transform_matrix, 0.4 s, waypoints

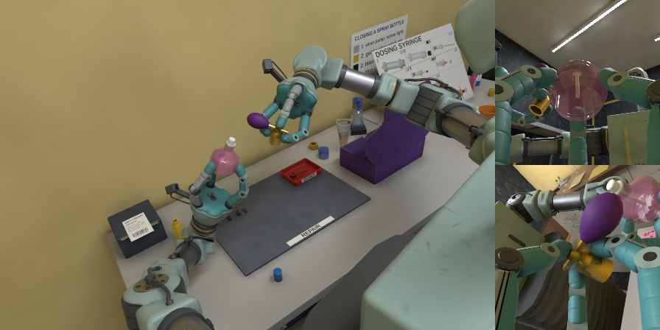R 445 -113 350, -40 90 -15, 39 2 -92, 22, tips 0 -17 145, 19 11 145, -16 9 146. L 495 -8 307, -32 -28 91, -8 96 27, 43, tips 0 30 146, 26 -14 146, -26 -14 146. Base. Camera 20 278 668, 67 -48 -56, -65 -75 -14
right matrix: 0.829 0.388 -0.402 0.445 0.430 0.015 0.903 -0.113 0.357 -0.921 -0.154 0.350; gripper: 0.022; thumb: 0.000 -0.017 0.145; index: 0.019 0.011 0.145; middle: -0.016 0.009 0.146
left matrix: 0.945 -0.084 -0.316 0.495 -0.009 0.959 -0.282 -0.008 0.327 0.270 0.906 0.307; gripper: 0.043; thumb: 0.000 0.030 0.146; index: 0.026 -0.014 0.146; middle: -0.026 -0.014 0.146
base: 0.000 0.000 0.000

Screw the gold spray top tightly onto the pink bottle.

right matrix: 0.798 0.378 -0.469 0.445 0.373 0.301 0.878 -0.062 0.473 -0.876 0.099 0.403; gripper: 0.007; thumb: 0.000 -0.007 0.141; index: 0.003 0.005 0.138; middle: 0.000 0.002 0.138
left matrix: 0.932 0.000 -0.364 0.490 -0.123 0.941 -0.314 -0.012 0.342 0.337 0.877 0.301; gripper: 0.028; thumb: 0.001 0.008 0.138; index: -0.001 0.001 0.131; middle: 0.002 0.003 0.130
base: 0.001 0.000 0.000
